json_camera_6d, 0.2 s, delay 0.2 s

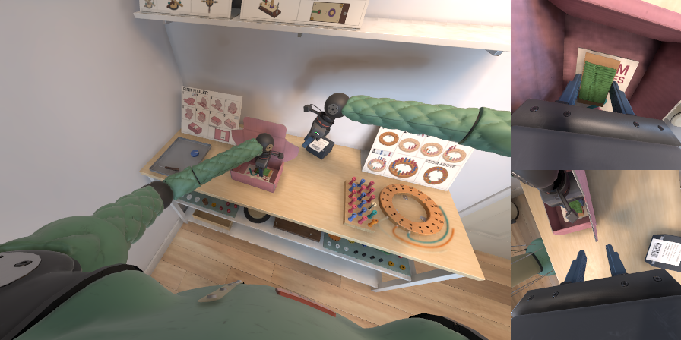R 231 -129 810, -32 50 80, 38 -71 60, 37. L 43 5 981, 0 64 77, -38 71 -59, 51. Head 8 50. Camera 800, 0 -63 -78
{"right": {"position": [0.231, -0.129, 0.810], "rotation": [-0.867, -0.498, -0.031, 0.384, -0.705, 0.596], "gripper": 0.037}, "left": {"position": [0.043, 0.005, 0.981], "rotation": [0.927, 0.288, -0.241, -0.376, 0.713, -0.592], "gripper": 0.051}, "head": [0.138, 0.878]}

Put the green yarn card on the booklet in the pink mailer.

{"right": {"position": [0.232, -0.129, 0.810], "rotation": [-0.866, -0.499, -0.032, 0.383, -0.705, 0.597], "gripper": 0.037}, "left": {"position": [0.044, 0.011, 0.989], "rotation": [0.927, 0.289, -0.241, -0.376, 0.716, -0.588], "gripper": 0.038}, "head": [0.139, 0.878]}
